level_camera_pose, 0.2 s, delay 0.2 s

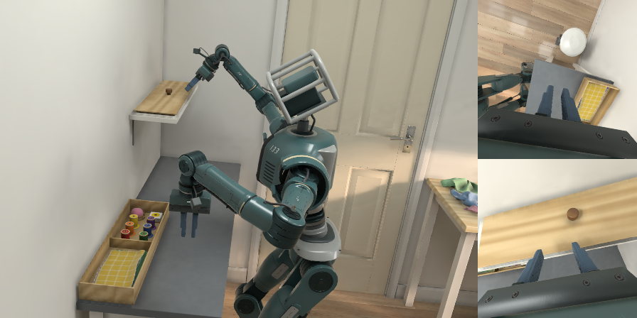R -177 481 2051, -64 77 3, 5 1 100, 56. L -83 688 1167, 0 100 -1, -100 0 -1, 17. Base. Camera 1752, 3 36 93, 100 -9 0
R456620763436577503505501600056 L479672542500600499400500499017 B500500500

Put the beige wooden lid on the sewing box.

R447620771436577503505500600056
